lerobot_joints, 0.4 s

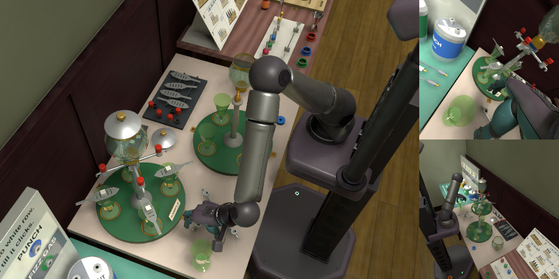R joints -49 49 37 99 101 -64 -50, 279 460 164, 0 0 -100, 100 -1 0, 86, tips 15 -3 124, 24 98 126, 6 97 125, -10 40 66, -22 39 59. Torso joints 711. Base. Camera 53 916 1335, 25 -53 -81, -89 -45 2
{"j1.pos": -49.3, "j2.pos": 49.2, "j3.pos": 37.3, "j4.pos": 98.6, "j5.pos": 100.7, "j6.pos": -64.3, "j7.pos": -50.4, "grip.pos": 89, "thumb_x.pos": 15.1, "thumb_y.pos": -3.3, "thumb_z.pos": 124.5, "index_x.pos": 24.0, "index_y.pos": 97.6, "index_z.pos": 125.6, "middle_x.pos": 6.5, "middle_y.pos": 97.5, "middle_z.pos": 125.1, "ring_x.pos": -9.7, "ring_y.pos": 39.7, "ring_z.pos": 66.1, "little_x.pos": -21.6, "little_y.pos": 39.4, "little_z.pos": 59.1, "t1.pos": 711.4, "forward.pos": 0.0, "left.pos": 0.0, "turn_left.pos": 0.0}

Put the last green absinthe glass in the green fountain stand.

{"j1.pos": -54.4, "j2.pos": 54.4, "j3.pos": 37.3, "j4.pos": 91.2, "j5.pos": 100.9, "j6.pos": -67.2, "j7.pos": -50.9, "grip.pos": 90, "thumb_x.pos": 15.1, "thumb_y.pos": -3.4, "thumb_z.pos": 124.4, "index_x.pos": 24.0, "index_y.pos": 97.6, "index_z.pos": 125.6, "middle_x.pos": 6.4, "middle_y.pos": 97.7, "middle_z.pos": 125.1, "ring_x.pos": -9.7, "ring_y.pos": 39.8, "ring_z.pos": 66.2, "little_x.pos": -21.4, "little_y.pos": 39.4, "little_z.pos": 59.1, "t1.pos": 711.5, "forward.pos": 0.0, "left.pos": 0.0, "turn_left.pos": 0.0}
